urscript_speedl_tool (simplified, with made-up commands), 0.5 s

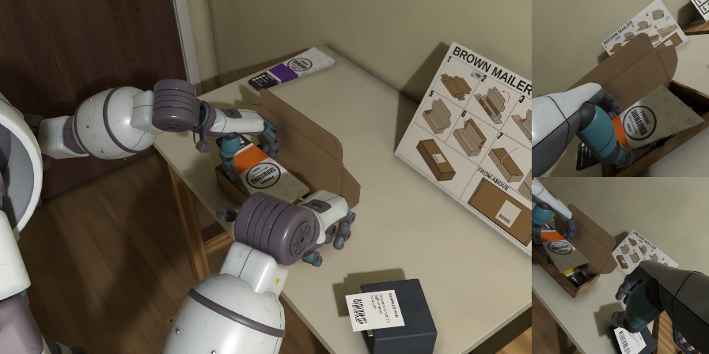R 48 776 660, 10 99 13, 60 -16 78, 26, tips 21 35 153, 30 81 154, 6 82 155. L -85 839 972, 11 99 10, -84 14 -53, 76, tips 21 -7 154, 30 -105 155, 6 -103 154. Base. Camera 1762, -5 67 74, 100 7 0

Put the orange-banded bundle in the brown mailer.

right: speedl(in_tool([0.000, 0.000, 0.000, 0.00, 0.00, 0.00]), a=5)
right: rq_move(199)
right: set_thumb([0.000, 0.000, 0.000])
right: set_index([0.000, 0.000, 0.000])
right: set_middle([0.000, 0.000, 0.000])
left: speedl(in_tool([0.060, -0.015, -0.004, 0.08, -0.04, -0.13]), a=5)
left: rq_move(123)
left: set_thumb([0.000, 0.000, 0.000])
left: set_index([0.000, 0.000, 0.000])
left: set_middle([0.000, 0.000, 0.000])
set_base([0.000, 0.000, 0.000])
